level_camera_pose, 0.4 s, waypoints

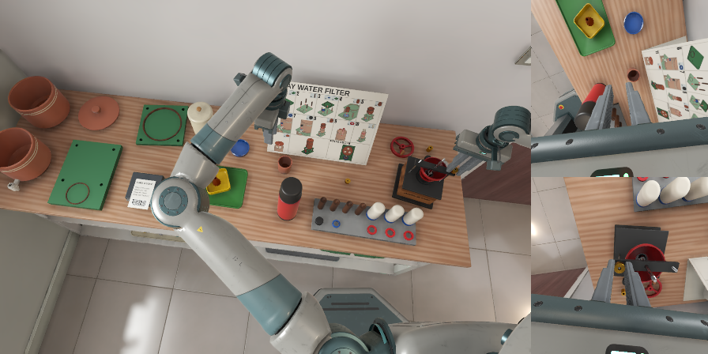R 596 943 437, 0 100 0, -91 0 41, 19. L 14 827 492, 0 100 0, 32 0 95, 25. Base. Camera 1827, 0 92 40, 100 0 0
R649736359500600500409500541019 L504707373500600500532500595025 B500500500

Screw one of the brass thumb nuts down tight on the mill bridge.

R649736359500600500483500599000 L504707373500600500533500595025
